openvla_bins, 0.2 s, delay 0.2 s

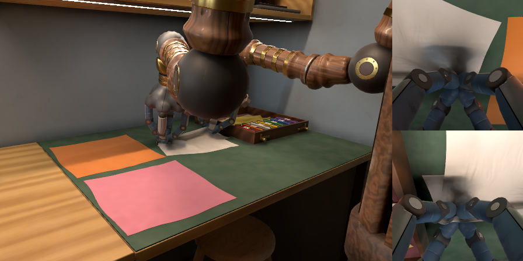R 51 -9 1085, -26 88 39, -96 -29 1, 9, tips 0 -16 176, 12 -1 175, -1 13 175, -11 1 174. L -95 19 978, -10 85 51, -16 50 -85, 3, tips 0 13 177, 10 2 176, 1 -10 175, -12 -2 177. Base. Camera 324, 3 -96 -28

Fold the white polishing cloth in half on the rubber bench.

128 129 129 128 128 128 0 128 128 128 128 128 128 128 128 128 128 128 128 128 128 129 128 128 128 0 128 128 128 128 128 128 128 128 128 128 128 128 128 128 128
